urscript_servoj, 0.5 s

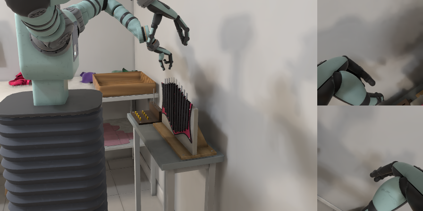R joints 134 113 -108 133 -114 85 -159, 359 -335 483, 0 0 -100, 100 0 0, 81, tips 13 -10 103, 18 89 104, 3 90 105. L joints 101 86 -120 120 55 -52 110, 475 344 281, 10 -3 -99, -96 -25 -9, 9, tips 13 -24 105, 13 -54 105, 5 -36 62. Torso joints 362. Base. Camera 201 -1249 581, 14 95 -29, 99 -15 0
servoj([2.3305, 1.9737, -1.8848, 2.3129, -1.9824, 1.4883, -2.7732]) # right
rq_move(0) # right
set_thumb([0.013, -0.010, 0.103]) # right
set_index([0.018, 0.089, 0.104]) # right
set_middle([0.003, 0.090, 0.105]) # right
servoj([1.7616, 1.5094, -2.0926, 2.0927, 0.9685, -0.9061, 1.9204]) # left
rq_move(226) # left
set_thumb([0.013, -0.024, 0.105]) # left
set_index([0.013, -0.054, 0.105]) # left
set_middle([0.005, -0.036, 0.062]) # left
set_torso([0.362])
set_base([0.000, 0.000, 0.0000])

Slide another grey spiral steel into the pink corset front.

servoj([2.3295, 1.9724, -1.8858, 2.3127, -1.9832, 1.4866, -2.7716]) # right
servoj([1.5805, 1.5042, -2.1087, 1.7593, 0.8690, -0.5670, 1.6633]) # left
rq_move(228) # left
